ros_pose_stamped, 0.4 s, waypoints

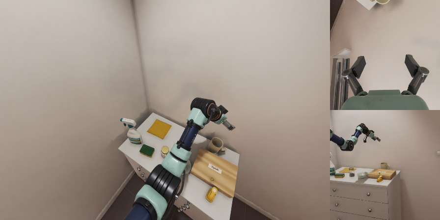R 685 248 364, 76 -11 -64, 14 99 0, 96. Base. Camera 238 72 810, 33 62 -71, 89 -47 0
pose: {position: {x: 0.6848, y: 0.2484, z: 0.3642}, orientation: {x: 0.065, y: 0.904, z: -0.028, w: 0.421}}
gripper: {position: 0.0960}
base: {forward: 0.0000, left: 0.0000, turn_left: 0.000}

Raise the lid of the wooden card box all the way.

pose: {position: {x: 0.6850, y: 0.2484, z: 0.2593}, orientation: {x: 0.065, y: 0.904, z: -0.028, w: 0.421}}
